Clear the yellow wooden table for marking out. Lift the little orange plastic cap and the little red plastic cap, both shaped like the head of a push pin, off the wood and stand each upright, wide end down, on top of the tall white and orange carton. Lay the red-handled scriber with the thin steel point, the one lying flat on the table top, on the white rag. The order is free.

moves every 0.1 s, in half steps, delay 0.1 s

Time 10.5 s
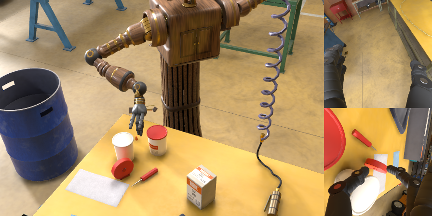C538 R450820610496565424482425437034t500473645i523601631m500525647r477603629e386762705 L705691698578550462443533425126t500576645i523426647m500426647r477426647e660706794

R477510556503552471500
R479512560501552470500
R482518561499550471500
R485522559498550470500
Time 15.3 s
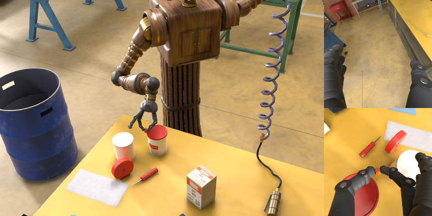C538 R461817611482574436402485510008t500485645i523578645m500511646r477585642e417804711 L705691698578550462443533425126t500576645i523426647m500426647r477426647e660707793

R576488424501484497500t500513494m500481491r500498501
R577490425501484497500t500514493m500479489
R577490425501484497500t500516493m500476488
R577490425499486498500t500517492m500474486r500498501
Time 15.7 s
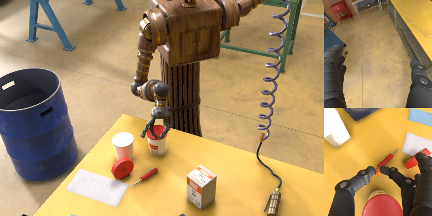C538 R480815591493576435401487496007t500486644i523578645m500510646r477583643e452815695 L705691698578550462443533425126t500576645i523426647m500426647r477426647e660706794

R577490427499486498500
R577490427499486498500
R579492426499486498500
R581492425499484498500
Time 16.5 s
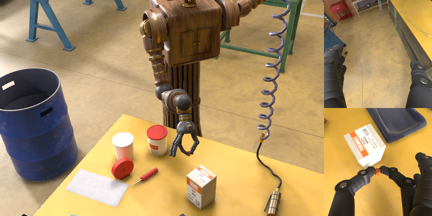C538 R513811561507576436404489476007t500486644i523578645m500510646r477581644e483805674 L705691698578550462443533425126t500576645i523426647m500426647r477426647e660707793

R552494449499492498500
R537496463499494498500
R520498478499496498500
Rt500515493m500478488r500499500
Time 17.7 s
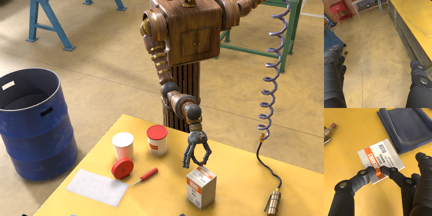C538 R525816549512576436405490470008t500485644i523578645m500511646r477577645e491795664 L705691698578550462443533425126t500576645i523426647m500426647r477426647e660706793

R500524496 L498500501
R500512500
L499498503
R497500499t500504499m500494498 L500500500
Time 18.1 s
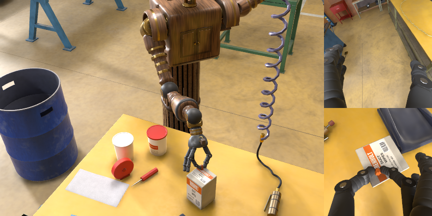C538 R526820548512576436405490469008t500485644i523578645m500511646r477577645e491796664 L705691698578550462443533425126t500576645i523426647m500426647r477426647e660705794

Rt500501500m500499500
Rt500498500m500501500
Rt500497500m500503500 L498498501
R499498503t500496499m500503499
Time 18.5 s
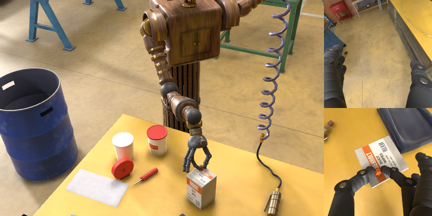C538 R525821548512576436405490470011t500484645i523578645m500513647r477577645e491796664 L705691698578550462443533425126t500576645i523426647m500426647r477426647e660706794

Rt500495500i500507497m500506500r500507497
R501500502t500497500i500514492r500516491 L500500504
Ri500517490r500517491 L501500502
Ri500516489m500502500r500515490
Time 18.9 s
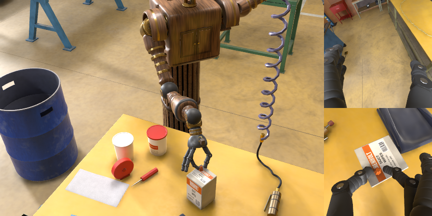C538 R525820548512576436405490470020t500480644i523586641m500518647r477587641e491796664 L705691698578550462443533425126t500576645i523426647m500426647r477426647e660706794

Ri500512491r500511492
Rr500505496
Ri500504496
Rr500504496
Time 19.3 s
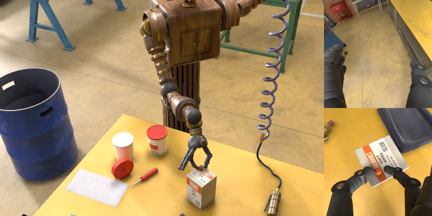C538 R525821548512576436405490470022t500480644i523600631m500519647r477599632e491796664 L705691698578550462443533425126t500576645i523426647m500426647r477426647e660706794

Ri500502499
Rr500503497
hold
R496496502
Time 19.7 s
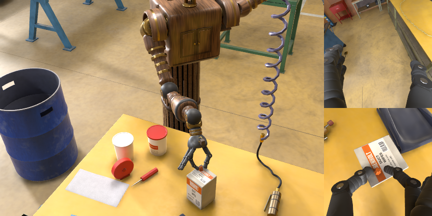C538 R525821548512576436405490470022t500480644i523603629m500519647r477599632e491796664 L705691698578550462443533425126t500576645i523426647m500426647r477426647e660706793

R500498500
hold
Rr500504496
R501496502t500495500m500505500
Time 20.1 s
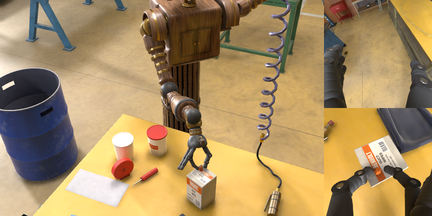C538 R525820548512576436405490469022t500480644i523603629m500519647r477600632e491796664 L705691698578550462443533425126t500576645i523426647m500426647r477426647e660707793

R498486510500504500500t500489500m500511500
R495476521502512499500
R489468532502520499500
R486466539502526499500
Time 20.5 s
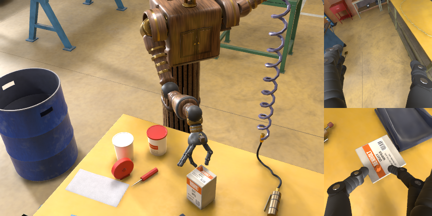C538 R524817551509576436404490475040t500471645i523603629m500528647r477600632e492796665 L705691698578550462443533425126t500576645i523426647m500426647r477426647e660707793

R473474543504532500500 L500500500
R454486541504536500500
R439506535503538501500
R430524531503538501500
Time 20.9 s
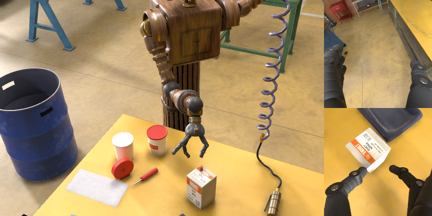C538 R517812560494578437400491499043t500469645i523603629m500530647r477600632e494800670 L705691698578550462443533425126t500576645i523426647m500426647r477426647e660706793

R425538529503538501500
R422548528503538501500
R421554526503538501500
R423558525503538501500
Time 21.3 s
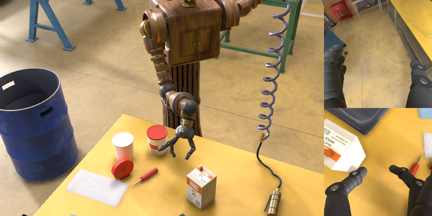C538 R500822566477579443404491527043t500469645i523603629m500530647r477600632e489805675 L705691698578550462443533425126t500576645i523426647m500426647r477426647e660706793

R422560528503538501500
R421562529503538501500
R420560527501538502500
R422560528501538502500
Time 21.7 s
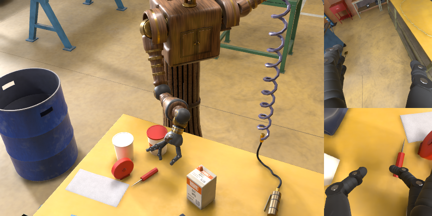C538 R482835572461579453416490553043t500469645i523603629m500530647r477600632e481808678 L705691698578550462443533425126t500576645i523426647m500426647r477426647e660706793

R431556528500534500500
R439548526500530500500
R454536519500524500500
R471524513500516500500
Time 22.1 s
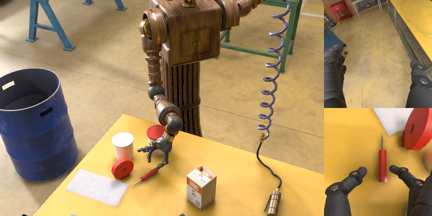C538 R467847578450579465433490573043t500469645i523603629m500530647r477600632e471810680 L705691698578550462443533425126t500576645i523426647m500426647r477426647e660706793

R485512510501508502500 L499498503
hold
L500500500
L500502496
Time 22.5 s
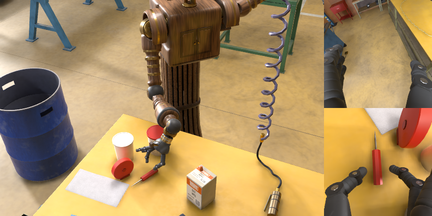C538 R465849580448579467435490576043t500469645i523603629m500530647r477600632e471810681 L705691699578550462443533425126t500576645i523426647m500426647r477426647e660706794

hold
hold
hold
hold
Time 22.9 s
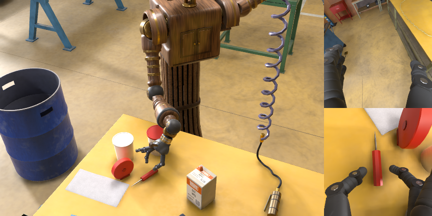C538 R464849579448579467436489576043t500469645i523603629m500530647r477600632e471810681 L705691698578550462443533425126t500576645i523426647m500426647r477426647e660706794

R504498503
R505498502
hold
hold
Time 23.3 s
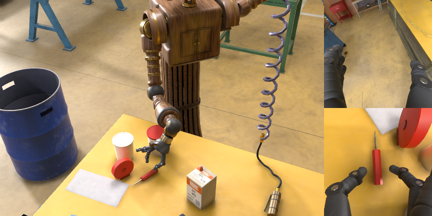C538 R465849580448579467435489576043t500469645i523603629m500530647r477600632e471810681 L705691698578550462443533425126t500576645i523426647m500426647r477426647e661707793

hold
R495514498
R491528496t500502500m500497500r500503497 L497496504
R491540491t500504499i500499501m500492498r500502498
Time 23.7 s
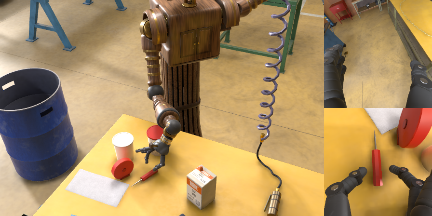C538 R464851579448579467436489576043t500469645i523603629m500530647r477600632e471810681 L705691698578550462443533425126t500576645i523426647m500426647r477426647e661707793

R492548488t500502500i500500499m500497500r500503497 L502500499
R492544488t500506499i500499501m500491498r500502498
R494532492t500502501i500501499m500499501r500504497
R494524496499498498500t500504501m500497501
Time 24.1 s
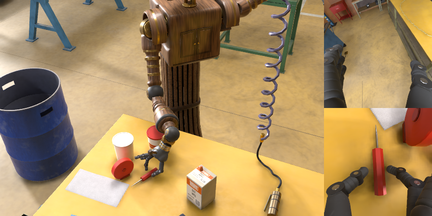C538 R462860577448579467436489576033t500473644i523602629m500523645r477598633e471810679 L705691698578550462443533425126t500576645i523426647m500426647r477426647e660707793

R495518498t500503501m500497501
R494510501t500504500
Rt500505500m500501500
Rt500505500
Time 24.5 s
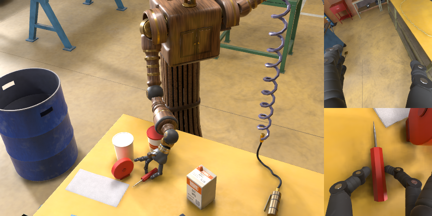C538 R461864576449579467435490575026t500477645i523603629m500520647r477602629e470809678 L705691698578550462443533425126t500576645i523426647m500426647r477426647e660706793

Rt500505500
Rt500505500m500501500
Rt500505500
Rt500505500
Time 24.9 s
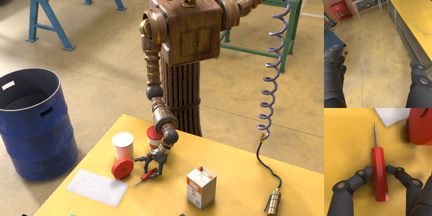C538 R462864576449579467435490575024t500481645i523603629m500523647r477602629e470809678 L705691698578550462443533425126t500576645i523426647m500426647r477426647e660706793

Rt500503499m500495499
Rt500508496i500496504m500483494r500497503
R498498501t500515493i500494505m500473489r500494505
Rt500517492i500494505m500471488r500494505
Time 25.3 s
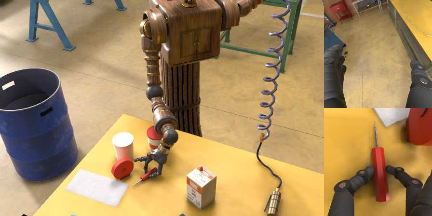C538 R461864576449579467435490575020t500483644i523600631m500521646r477600631e470809679 L705691698578550462443533425126t500576645i523426647m500426647r477426647e660706793

R498498501t500518492i500494505r500494505 L499498503
R502490504i500494505r500494505 L498498505
R508476507501498502500i500494505r500494505 L498500501
R517456507504492503500i500494504r500494504 L500500496
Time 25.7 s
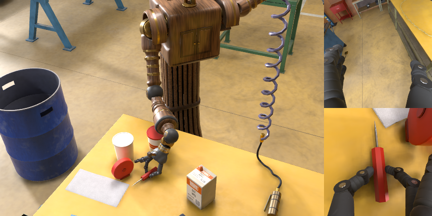C538 R462862577449579467435490575019t500484644i523594636m500520646r477594636e470809679 L705691699578550462443533425126t500576645i523426647m500426647r477426647e660706794

R524436508504490504500
R521418505504486504500i500497502r500497502
R508404498504480504500i500496503r500496502 L499500503
R483404484504474503500
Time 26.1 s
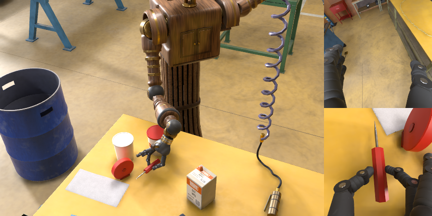C538 R466847578450579464428486568019t500484644i523589640m500520646r477589640e471810681 L705691698578550462443533425126t500576645i523426647m500426647r477426647e660705794

R458416470504470500500i500498501r500497502 L497498504
R433432465504468498500i500501499r500496502
R414450467501468497500 L497498499
R401464474501468497500
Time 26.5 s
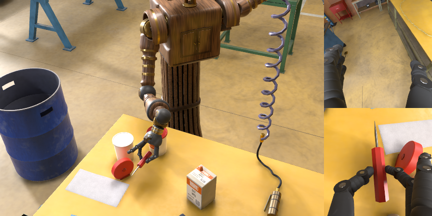C538 R456830571459580455415484549019t500484644i523584643m500520646r477584643e459808677 L705691698578550462443533425126t500576645i523426647m500426647r477426647e660706794

R397474478501466497500i500505497r500498501
R394480482498466496500r500497501
R393490483500468496500
R392496485500468496500
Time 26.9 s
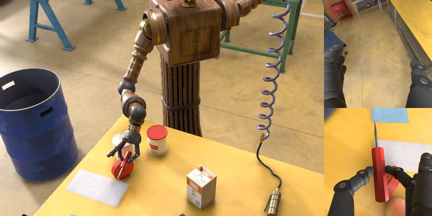C538 R433825566473580447405486526019t500484644i523587641m500520646r477580644e431799677 L705691698578550462443533425126t500576645i523426647m500426647r477426647e660707793

R393502487500468496500r500498501
R393510492500468496500
R394518498500466496500
R402528505498466496500
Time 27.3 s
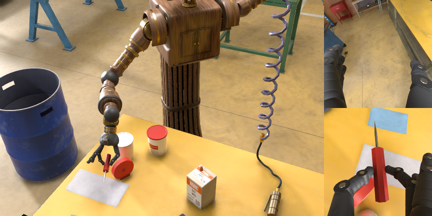C538 R410827563489581443401488502019t500484644i523589640m500520646r477578645e409784681 L705691698578550462443533425126t500576645i523426647m500426647r477426647e660706794

R413540510498470496500
R431550515497472499500
R448560517497472499500
R468566521497472499500
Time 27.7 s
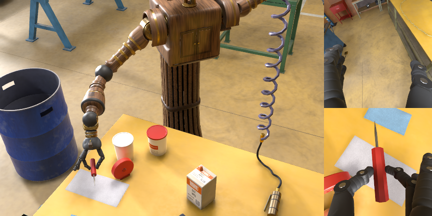C538 R393836566504581441403490479019t500484644i523589640m500520646r477577645e401777684 L705691698578550462443533425126t500576645i523426647m500426647r477426647e660706794

R488566520497474499500
R498556519498480501500
R507544514498486501500 L499498503
R510528506498490501500 L503500501
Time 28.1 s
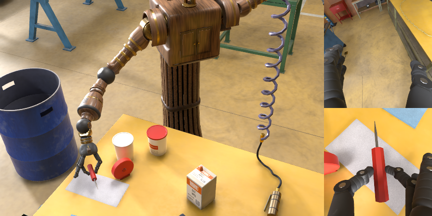C538 R390849570515580441407490463019t500484644i523589640m500520646r477577645e404780684 L705691698578550462443533425126t500576645i523426647m500426647r477426647e660707793

hold
hold
hold
hold
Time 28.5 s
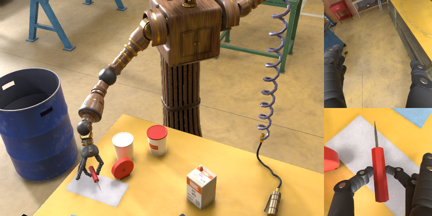C538 R392852570516579441409490460019t500484644i523589640m500520646r477577645e406782683 L705691698578550462443533425126t500576645i523426647m500426647r477426647e660707793

hold
R498518496
R500536491 L499500498
R504544487
